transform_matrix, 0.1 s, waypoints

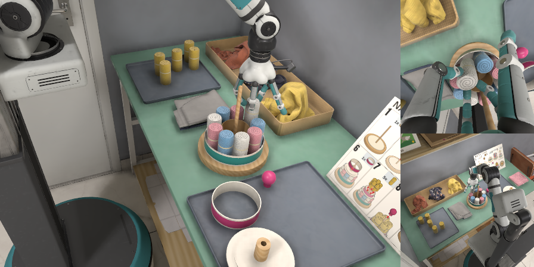R 632 -196 952, 0 -1 -100, -96 -28 0, 37, tips 0 -26 146, 96 -32 143, 15 21 145, -16 21 146, -90 -29 145. Base. Camera 91 -933 1574, 34 69 -65, 91 -42 3
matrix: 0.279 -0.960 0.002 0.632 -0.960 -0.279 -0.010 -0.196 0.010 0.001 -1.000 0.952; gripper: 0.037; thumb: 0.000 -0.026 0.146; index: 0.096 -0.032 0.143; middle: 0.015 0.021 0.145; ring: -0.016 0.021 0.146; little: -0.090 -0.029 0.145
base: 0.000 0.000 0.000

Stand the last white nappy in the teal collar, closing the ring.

matrix: 0.280 -0.960 -0.001 0.632 -0.960 -0.280 -0.005 -0.195 0.005 0.003 -1.000 0.923; gripper: 0.023; thumb: 0.000 -0.023 0.144; index: 0.099 -0.032 0.141; middle: 0.013 0.019 0.144; ring: -0.013 0.018 0.144
